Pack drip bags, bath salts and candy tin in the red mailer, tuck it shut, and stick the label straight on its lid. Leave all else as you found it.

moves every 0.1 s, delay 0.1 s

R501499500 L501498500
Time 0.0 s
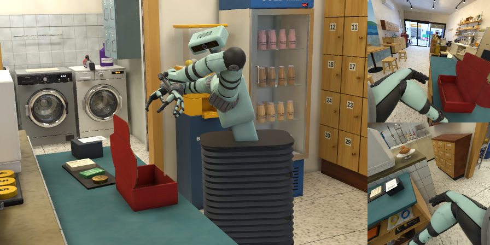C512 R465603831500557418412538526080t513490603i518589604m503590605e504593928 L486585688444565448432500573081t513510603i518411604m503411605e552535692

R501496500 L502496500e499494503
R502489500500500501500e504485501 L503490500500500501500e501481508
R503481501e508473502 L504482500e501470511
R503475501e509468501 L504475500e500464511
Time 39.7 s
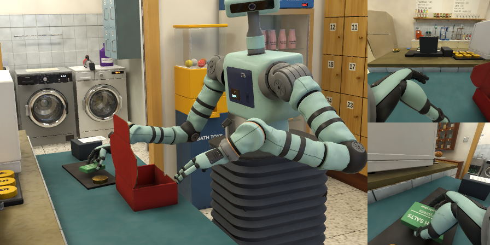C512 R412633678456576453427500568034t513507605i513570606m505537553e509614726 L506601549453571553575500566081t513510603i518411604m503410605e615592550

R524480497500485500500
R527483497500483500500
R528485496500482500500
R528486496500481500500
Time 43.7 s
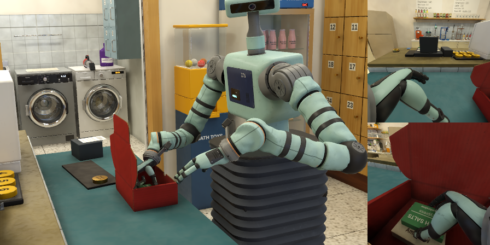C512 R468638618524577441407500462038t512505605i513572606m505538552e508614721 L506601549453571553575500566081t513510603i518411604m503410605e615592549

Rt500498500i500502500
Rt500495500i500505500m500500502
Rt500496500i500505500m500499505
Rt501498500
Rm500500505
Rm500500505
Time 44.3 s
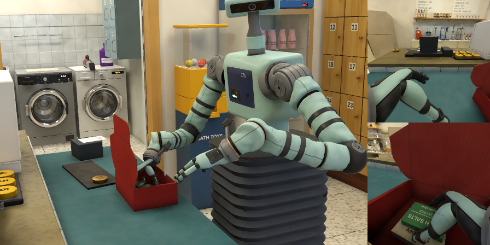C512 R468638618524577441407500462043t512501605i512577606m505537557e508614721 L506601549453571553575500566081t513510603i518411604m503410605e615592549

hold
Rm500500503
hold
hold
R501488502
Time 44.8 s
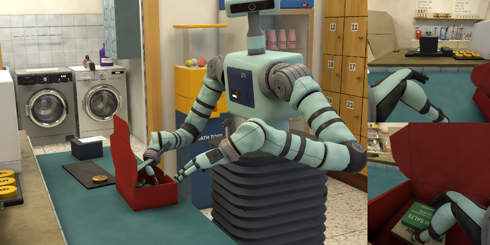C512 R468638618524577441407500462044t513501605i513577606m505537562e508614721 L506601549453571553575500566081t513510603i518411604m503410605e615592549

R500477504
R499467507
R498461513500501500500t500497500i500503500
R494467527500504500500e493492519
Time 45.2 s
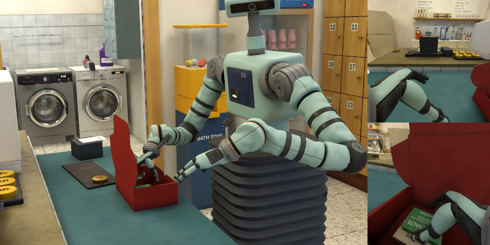C512 R468627620524577440407500463044t513501605i513578606m505537562e505612723 L506601549453571553575500566081t513510603i518411604m503410605e615592549

R490477540500506500500
R487485549500507500500
R486489552500507500500
R486490552500507500500
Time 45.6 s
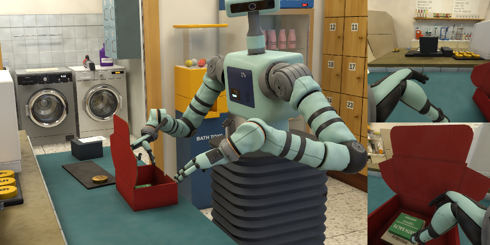C512 R462618638518577438404500471048t513498605i512581606m505537562e506609738 L506601549453570553575500566081t513510603i518411604m503410605e615592550

R485491552500508500500
R482493551500510500500
R479495547500512500500
R475500538500514500500
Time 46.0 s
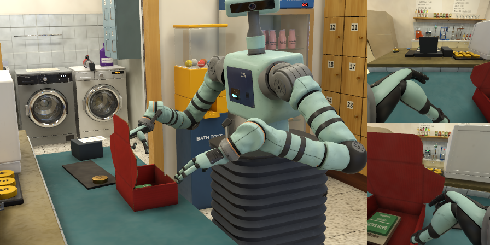C512 R454615660510577436401500485048t513498605i512581606m505537562e511604753 L506601549453571553575500566081t513510603i518411604m503410605e615592550

R471506527500517500500
R468510515500519500500
R467512505500520500500
R467514499501520501500
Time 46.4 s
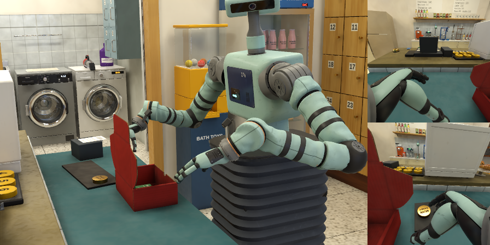C512 R440618669494576436400501510048t513498605i512581606m505537562e512607748 L506601549453571553575500566081t513510603i518411604m503410605e615592550

R469515497501519501500
R474512496500516500500
R481509496500512500500
R490505498501507501500
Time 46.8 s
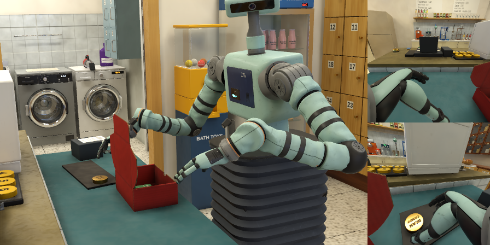C512 R427624668479576439406501534048t513498605i512580606m505537562e510612735 L506601549453571553575500566081t513510603i518411604m503410605e615592550

hold
hold
hold
R498507496500501500500
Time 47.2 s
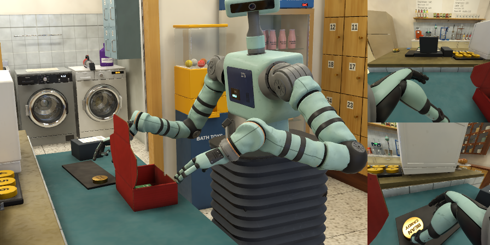C512 R425625667475577441408500538048t513498605i512580606m505537562e510612734 L506601549453571553575500566081t513510603i518411604m503410605e615592550

R495515491
R494520488
R494522489e496501492
R496520491e497500494
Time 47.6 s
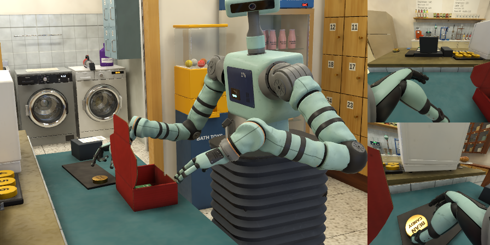C512 R423632663475577441408500539048t513498605i512580606m505537562e509613730 L506601549453571553575500566081t513510603i518411604m503410605e615592550

R498516494
R499513496
R499512498
R500506499
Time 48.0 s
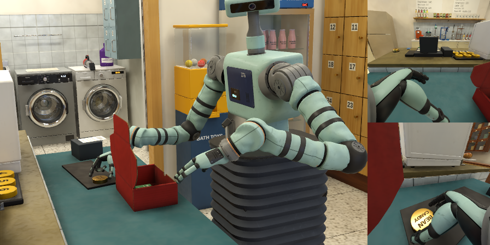C512 R421640660475577441408500539048t513498605i512580606m505537562e509613727 L506601549453571553575500566081t513510603i518411604m503410605e615592550

R500501500
hold
Rt500502500i500498500
Rt500507500i500493500
Rt500511500i500489500
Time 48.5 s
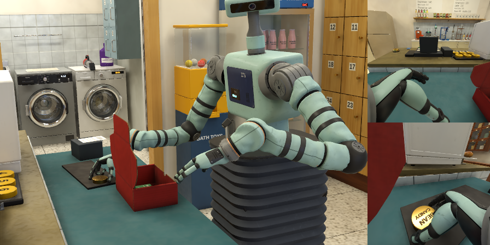C512 R421642660475577441408500539044t513501605i513578606m505537562e509613727 L506601549453571553575500566081t513510603i518411604m503410605e615592550

Rt500510500i500490500
Rt500510500i500490500
Rt500502500i500497500
Rt500510500i501490500m500500498
Rt501518498i502482498m500500497
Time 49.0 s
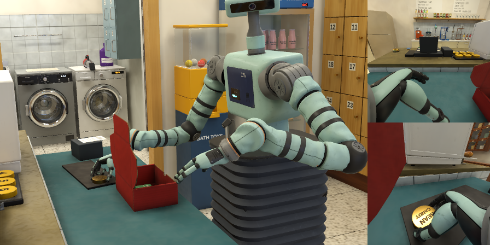C512 R421641660475577441408500539036t513506605i512571606m505537562e509613727 L506601549453571553575500566081t513510603i518411604m503410605e615592550

Rt501520498i502481498
Rt501521497i502480497m500500497
Rt501521497i502479497
Rm500500497
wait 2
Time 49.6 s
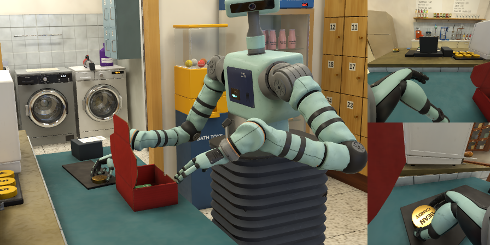C512 R421642660475577441408500539034t513507604i513571606m505537556e509613727 L506601549453571553575500566081t513510603i518411604m503410605e615592550

R501489501m500500498
R501479501
R503474502500499500500
R508472503499497500500m500500498e497497510
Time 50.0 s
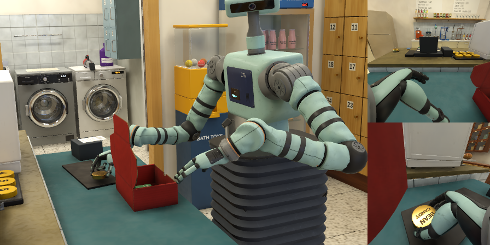C512 R422634660475577441408500538034t513507604i513571606m505537555e508613728 L506601549453571553575500566081t513510603i518411604m503410605e615592550

R519472508500493500500
R530473513500488500500
R537473515500485500500
R541474515500484500500
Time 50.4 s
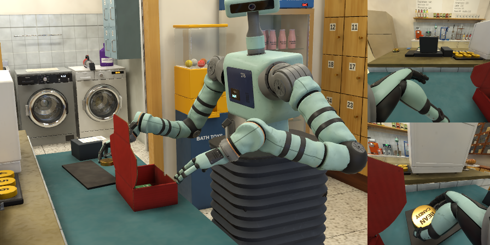C512 R433623664484577438403499524034t513507604i513571606m505537553e511611740 L506601549453571553575500566081t513510603i518411604m503410605e615592550

R544477507499484500500e510488535
R543480495499484499500
R537488479500486499500
R530495465500489499500
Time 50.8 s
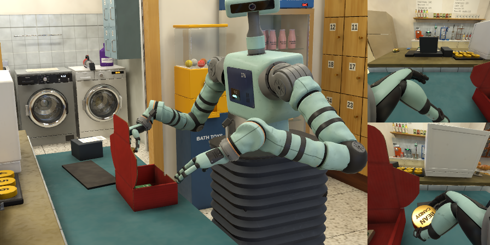C512 R452615662498577436400499502034t513507604i513571606m505537553e514608749 L506601550453571553575500566081t513510603i518411604m503410605e615592549

R523500456500493499500
R518503453500495500500
R516504452500496500500
R516504453499496500500
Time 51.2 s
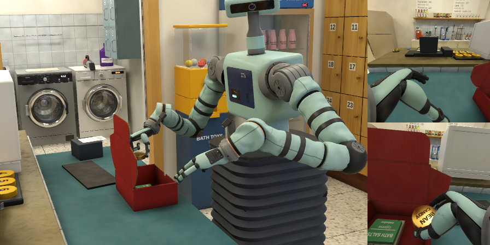C512 R461617642504577436400500493034t513507604i513571606m505537553e512614733 L506601549453571553575500566081t513510603i518411604m503410605e615592549

R515505455499496500500
R514504459500497500500e496503467
R511502468500498500500t502521498m500501500
R507501479500498500500
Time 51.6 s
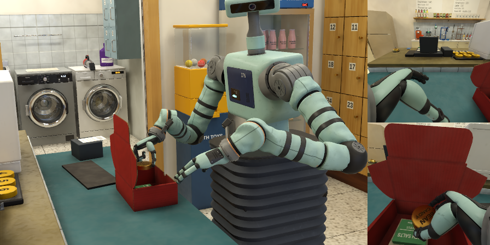C512 R467619624507577437401500489034t513507604i513571606m505537553e511616719 L506601549453571553575500566081t513510603i518411604m503410605e615592549

R504500491
R502499498
R500499501499500500500
hold
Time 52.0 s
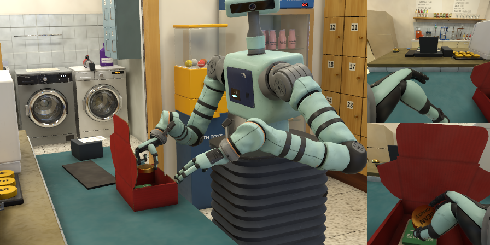C512 R468619621508577436401500487035t513507605i513571606m505538553e511616717 L506601549453571553575500566081t513510603i518411604m503410605e615592549

hold
R501507499
R501517497
R501520497
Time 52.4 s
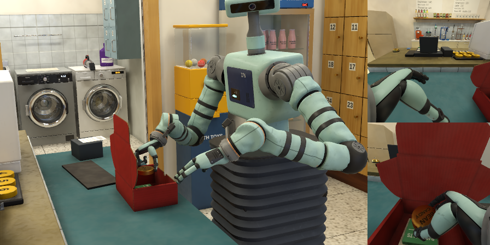C512 R468623620508577436401500488035t513507605i513571606m505538553e512616717 L506601549453571553575500566081t513510603i518411604m503410605e615592549

R501520497
R501517498
R501513499
R501510500e499499502
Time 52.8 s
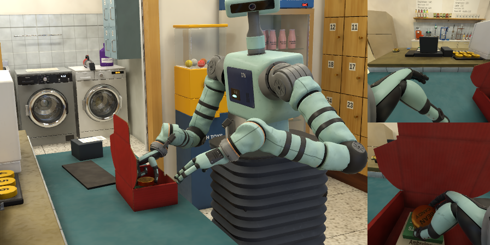C512 R468631619508577436401500488035t513507605i513571606m505538553e514617717 L506601549453571553575500566081t513510603i518411604m503410605e615592549

R501509500t502516498i501485498
Rt501505500i500495500
Rt500499500i500501500
R500499501t499499500i500501500
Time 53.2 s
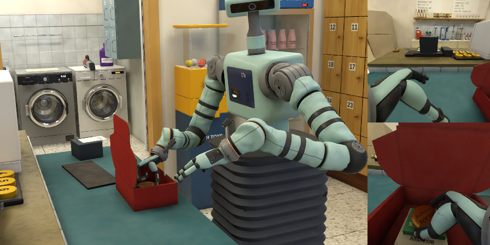C512 R468634618508577436401500488036t513506605i513572606m505538553e514617718 L506601549453571553575500566081t513510603i518411604m503410605e615592550

R500499501t499498500i500501500
Rt500498500i500502500
Rt500495500i500505500m500500501
Ri500505500m500499504
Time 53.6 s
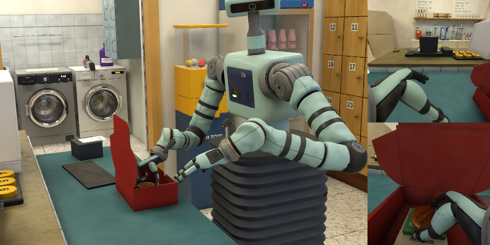C512 R468634618508577436401500488041t513503605i513575606m505538553e514617718 L506601549453571553575500566081t513510603i518411604m503410605e615592550

Rt500497500m500498506
Rm500499506
Rm500500505
hold
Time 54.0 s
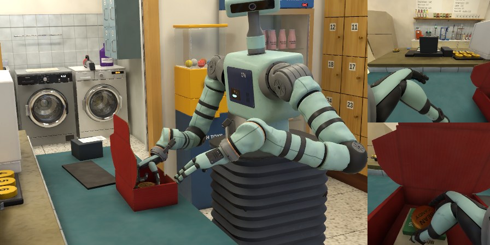C512 R468634618508577436401500488045t513500605i513578606m505536560e514617718 L506601549453571553575500566081t513510603i518411604m503410605e615592550

Rm500500502
hold
hold
R501489503 L499499508500501500500t500495501i500505501m500506500
R501478505t500502500i500499500 L498500516500503500500t500489501i500511501m500511500
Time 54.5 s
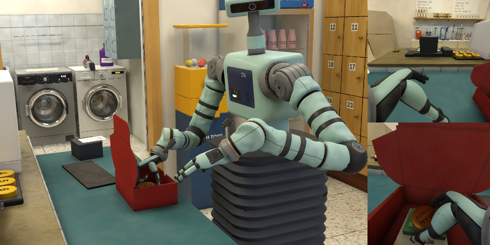C512 R468633618508577436401500488045t513500605i513578606m505536562e514617718 L506601550454571554575500566081t513509604i518412605m503412605e615592550

R500468507500499500500t500508500i500493500 L497501526500505500500t500489501i500512501m500512500
R499461510499498500500t500511500i500489500e488495502 L495502533500506500500t500488500i500511500m500512500
R496457515498495500500t500511500i500490500 L494502538500507500500t500489500i500511500m500512500
R494455519498493499500t500509500i500490500 L493502541500508500500t500489500i500511500m500512500
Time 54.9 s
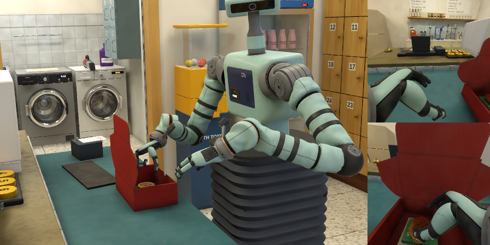C512 R467617623510576435401500484030t513509605i513568606m505536562e509615719 L503603564459571557581500559054t513495605i518428606m504427605e611595550

R493453522497492499500t500508500i500489500 L493503542500508500500t500488500i500511500m500512500e484514507
R493453523497491499500t500509500i500494500 L493503542500508500500t500489500i500512500m500512500
R493453523497490499500t500499500 L493503542500508501500t500490500i500506500m500505500
R492453523497490499500t500505499i500491498 L494504541500508500500t500497500i500505500m500505500
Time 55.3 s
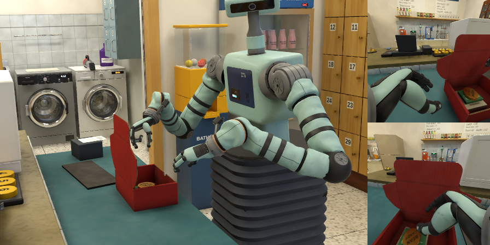C512 R464597632520573434404500471018t513518605i513560606m505536562e498607726 L500605582465571562587500549028t513482605i518441606m504441605e604601553

R490453520497492499500t500502500i500498500 L493505541500507500500t500496500
R487452517498494500500t500505499i500496499 L493508540500507500500t500495499i500506499m500503499
R483453513t501511498i502491498m500500498 L492514537500506500500t500498500i500501500m500501500e483519520
R478456508t500501500i500502500m500500501 L492519534500504500500
